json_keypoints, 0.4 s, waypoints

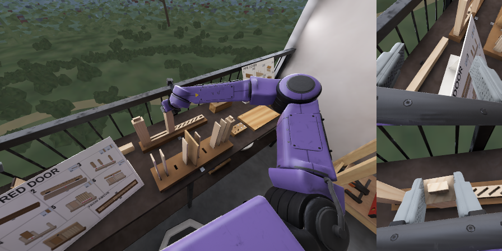R 637 -135 1065, 69 16 -71, 22 -97 0, 41. L 490 396 1179, 52 -69 -49, -84 -53 -15, 94. Base. Camera 123 -32 1482, 62 -27 -73, -40 -92 0
{"right": {"points": [554.7, -153.9, 1149.9, 630.3, -105.4, 1064.7, 643.9, -164.9, 1064.7]}, "left": {"points": [426.5, 479.2, 1237.8, 441.9, 365.8, 1170.4, 537.2, 426.1, 1187.1]}, "base": [0.0, 0.0, 0.000]}

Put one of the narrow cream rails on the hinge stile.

{"right": {"points": [577.6, -144.5, 1148.6, 657.3, -106.5, 1063.5, 665.1, -156.9, 1063.5]}, "left": {"points": [426.7, 479.7, 1237.6, 441.9, 366.2, 1170.2, 537.3, 426.4, 1186.9]}}
